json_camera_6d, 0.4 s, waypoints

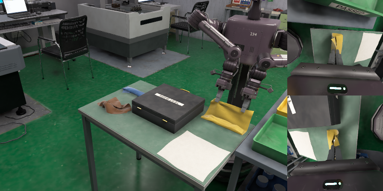R 427 27 1400, -29 94 16, 61 5 79, 2. L 540 80 1308, -29 94 17, -61 -5 -79, 2. Base. Camera 797, 1 -88 -48
{"right": {"position": [0.427, 0.027, 1.400], "rotation": [-0.738, -0.333, 0.587, 0.607, 0.052, 0.793], "gripper": 0.002}, "left": {"position": [0.540, 0.080, 1.308], "rotation": [0.733, 0.333, -0.593, -0.613, -0.054, -0.788], "gripper": 0.002}, "base": [0.000, 0.000, 0.000]}

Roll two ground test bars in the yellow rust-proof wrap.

{"right": {"position": [0.406, 0.031, 1.376], "rotation": [-0.738, -0.332, 0.588, 0.644, -0.084, 0.760], "gripper": 0.000}, "left": {"position": [0.520, 0.083, 1.285], "rotation": [0.733, 0.334, -0.593, -0.649, 0.081, -0.757], "gripper": 0.000}, "base": [0.000, 0.000, 0.000]}
